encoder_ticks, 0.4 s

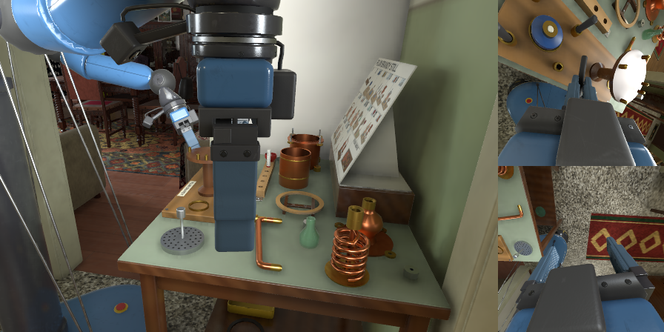R joints 39 27 80 0 -108 -39, 477 -541 1043, 0 0 -100, 0 -100 0, 94. L joints -11 -22 101 20 -49 14, 381 97 879, 45 -35 -82, 10 -89 44, 11. Torso joints 845. Base. Camera 473 -802 1176, 6 93 -35, 100 -6 2
2495,2361,2961,2048,822,1601,94,1919,1801,3197,2275,1486,2209,11,845,0,0,2048

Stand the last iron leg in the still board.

2495,2360,2962,2048,822,1601,94,2066,1799,3194,2464,1417,2394,7,845,0,0,2048
